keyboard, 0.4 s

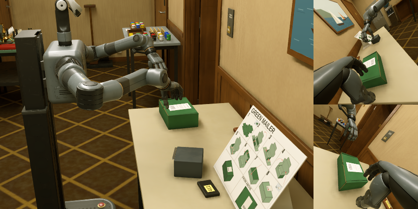R 55 624 1659, 13 97 22, 48 -26 84, 60, tips 17 9 123, 27 85 124, 6 85 125, -16 85 121. L -14 617 2040, 10 98 -15, -50 18 85, 59, tips 16 -9 123, 27 -85 124, 6 -85 125, -16 -85 121. Base. Camera 1605, -1 36 93, 100 2 0

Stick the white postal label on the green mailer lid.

R> x1 L> w1 x1
